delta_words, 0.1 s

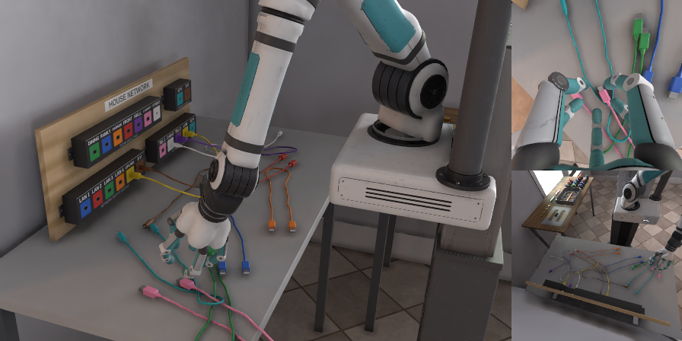R -122 634 976, -38 87 32, 67 50 -55, 48, tips 0 -32 146, 31 -10 147, 19 26 146, -19 26 147, -30 -10 147. Base. Camera 707, 1 41 91, 100 -3 0

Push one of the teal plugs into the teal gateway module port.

R left 1 down 7 away 1 tipaway 0 close 1t500500500i499500500m499499500r500500500l501500500 B500500500
